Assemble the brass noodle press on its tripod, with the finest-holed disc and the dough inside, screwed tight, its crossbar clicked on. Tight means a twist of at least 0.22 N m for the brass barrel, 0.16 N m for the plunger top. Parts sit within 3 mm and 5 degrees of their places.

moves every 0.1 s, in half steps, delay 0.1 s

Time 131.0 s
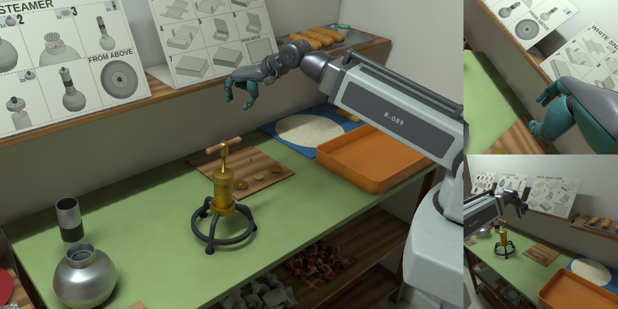C531 R507639552481597515416476549039t515521622i524574622m506574622r491531578l482532570e560603518

hold
hold
hold
hold
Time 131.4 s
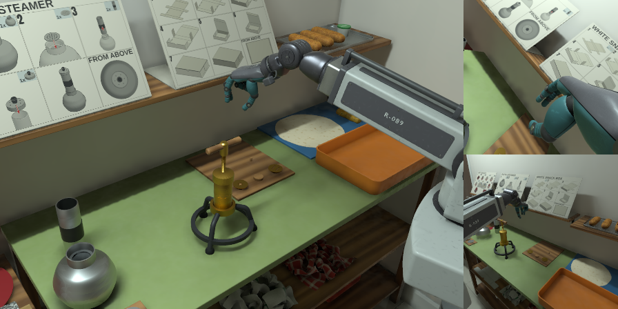C531 R506639551481597515416476549039t515521622i524574622m506574622r491531578l482532570e560603518

hold
hold
hold
hold
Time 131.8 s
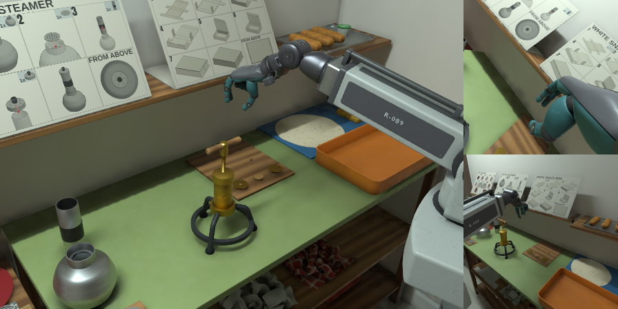C531 R506639551481597515416476549039t515521622i524574622m506574622r491531578l482532570e560603518

done
